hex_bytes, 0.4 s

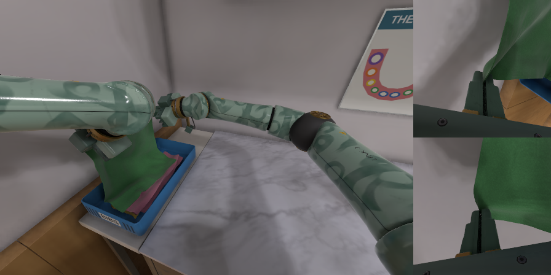R -205 209 502, -92 24 32, -21 39 -90, 2. L -286 204 290, -77 57 29, 53 82 -20, 2. Base. Head -25 32. Camera 425, 0 53 85, 100 0 0

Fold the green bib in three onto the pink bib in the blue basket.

800800800800800800F88800800800800800800F7E800800800800800
